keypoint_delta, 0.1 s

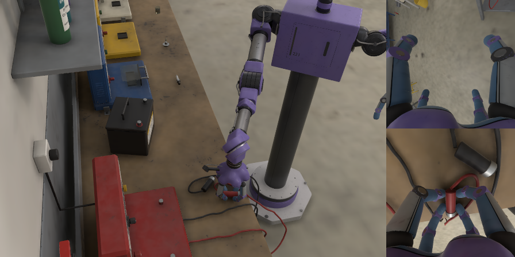R 191 1336 976, 0 100 -6, 75 3 66, 40, tips 0 -29 179, 30 0 178, 0 31 179, -29 0 179. L 834 970 1070, -2 81 -59, -95 18 27, 195, tips 0 110 179, 110 0 179, 0 -110 179, -110 0 179. Camera 1355, 2 70 71, 100 -3 0

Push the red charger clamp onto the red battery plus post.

R499505501521501517479499479t500513494i483500492m500481491r518500491 L500500500
